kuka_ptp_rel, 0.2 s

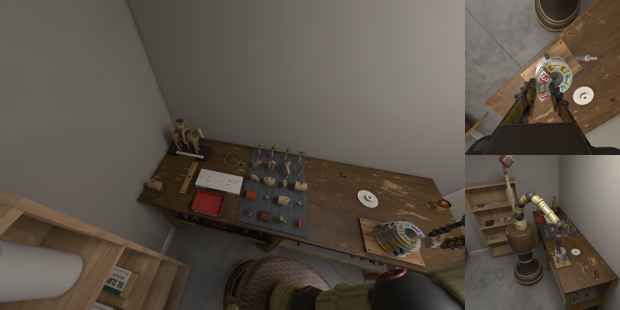R joints 56 25 24 75 0 56 160, 402 -543 1051, -1 1 -100, 59 81 0, 30. Torso joints 282. Base. Head 16 52. Camera 48 202 1767, 59 17 -79, 27 -96 -1

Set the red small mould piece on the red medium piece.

PTP_REL {A1 0.22, A2 0.94, A3 0.58, A4 -0.18, A5 -0.16, A6 -1.50, A7 0.38}
GRIP(17.7)
